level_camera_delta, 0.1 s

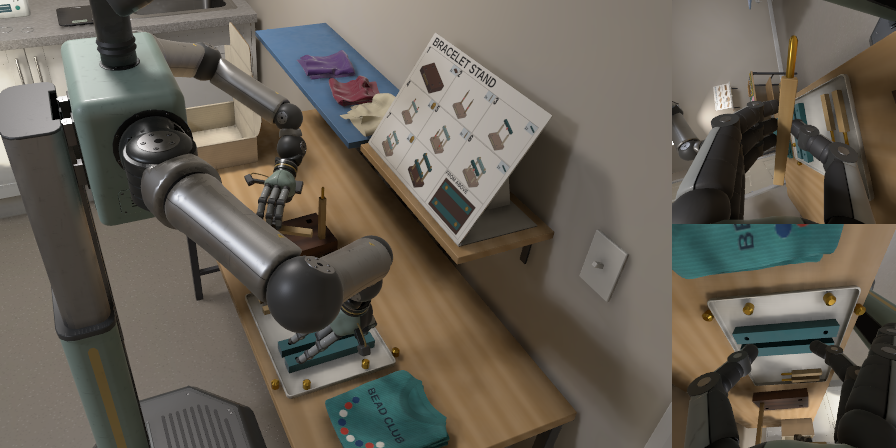R 48 997 886, -11 96 25, -92 -1 -38, 60, tips 0 -40 145, 23 102 130, 0 38 146, -23 103 129. L -126 933 1188, -17 38 -91, 9 92 37, 10, tips 0 15 144, 23 -12 146, 0 -13 146, -23 -13 146. Base. Camera 1113, 2 61 79, 100 -3 0

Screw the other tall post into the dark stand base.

R500500500500500500501t500500501i500501499m500500500r500500500 L498500507495489514490t500476488i500513494m500513494r500514494 B500500500
